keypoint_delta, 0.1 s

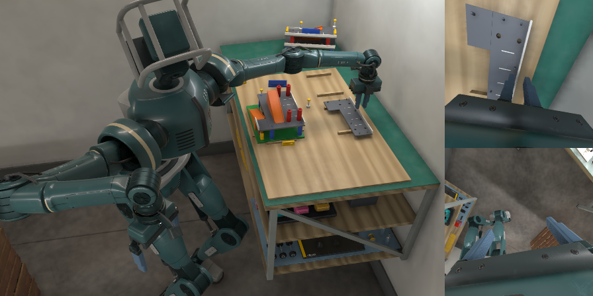R -184 814 582, 0 100 0, -54 0 -84, 110. L 523 1003 1387, 0 100 0, 99 0 14, 20. Base. Camera 1071, -3 66 75, 100 4 0

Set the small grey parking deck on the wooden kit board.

R500500500 L501502500501499502501499502 B500500500
